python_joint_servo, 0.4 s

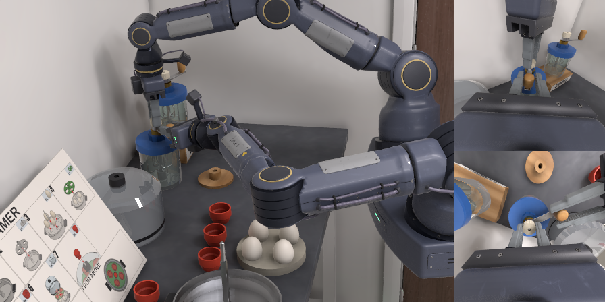R joints -6 58 -27 42 3 79 157, 653 -281 177, 0 0 -100, -24 97 0, 26. L joints 8 92 67 81 -158 24 -113, 615 -229 173, 59 -77 -25, -79 -61 0, 24. Torso joints 578. Base. Camera 479 1388 951, 0 -89 -47, -100 3 -7
right.servo_j([-0.108, 1.014, -0.474, 0.735, 0.054, 1.386, 2.744])
right.gripper.move(0.026)
left.servo_j([0.141, 1.606, 1.166, 1.411, -2.753, 0.418, -1.975])
left.gripper.move(0.024)
torso.move(0.578)
base.move(0.000, 0.000, 0.000)

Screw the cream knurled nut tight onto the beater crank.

right.servo_j([-0.109, 1.015, -0.479, 0.738, 0.061, 1.384, 2.785])
right.gripper.move(0.036)
